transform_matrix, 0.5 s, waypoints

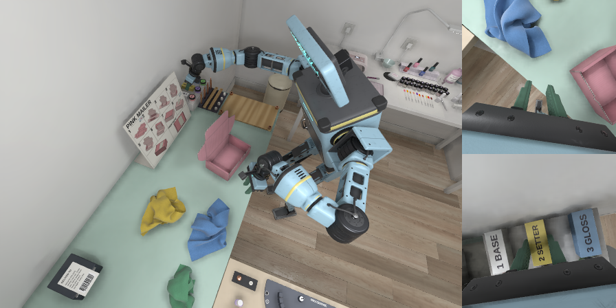R 681 -520 77, 31 -19 -93, -52 -86 0, 33. L 487 258 156, 27 -1 -96, -3 -100 0, 30. Base. Camera 701 658 1037, -16 -54 -82, -98 18 8
right matrix: 0.798 -0.517 0.310 0.681 -0.480 -0.856 -0.190 -0.520 0.364 0.003 -0.931 0.077; gripper: 0.033
left matrix: 0.962 -0.026 0.272 0.487 -0.025 -1.000 -0.008 0.258 0.272 0.001 -0.962 0.156; gripper: 0.030
base: 0.000 0.000 0.000

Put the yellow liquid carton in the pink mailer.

right matrix: 0.798 -0.517 0.310 0.667 -0.481 -0.856 -0.191 -0.503 0.364 0.003 -0.931 0.137; gripper: 0.029
